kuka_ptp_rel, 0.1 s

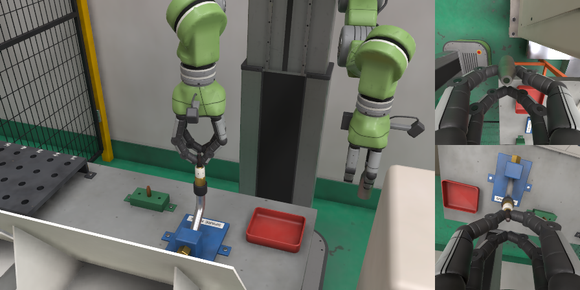R joints -19 2 85 21 127 138 -139, 533 -44 188, 0 0 -100, 26 -97 0, 3, tips 19 -8 146, 18 10 145, -18 4 145, -18 -4 145. L joints 8 -32 78 68 118 150 -70, 429 247 126, 0 0 -100, 100 0 0, 19, tips 18 16 145, 18 -19 145, -18 -4 145, -18 5 145. Torso joints 815. Base. Camera 1146 203 627, -80 -28 -54, -33 95 -1

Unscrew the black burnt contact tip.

R: PTP_REL {A1 0.06, A2 0.15, A3 0.01, A4 -0.25, A5 0.01, A6 0.03, A7 -0.72}
R: GRIP(0.0)
L: GRIP(4.0)
